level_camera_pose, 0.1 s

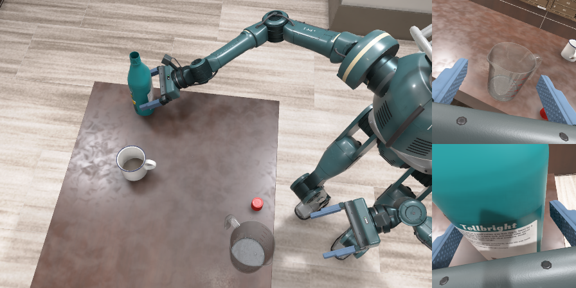R -209 1115 799, -91 40 -12, -13 -1 99, 110. L 281 970 283, -93 31 -19, -20 0 98, 88. Camera 1197, 2 88 48, 100 -3 0
R448779450409540488487499599110 L570742321407531481480500598088

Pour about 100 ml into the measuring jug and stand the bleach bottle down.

R459774451411543489487499599110
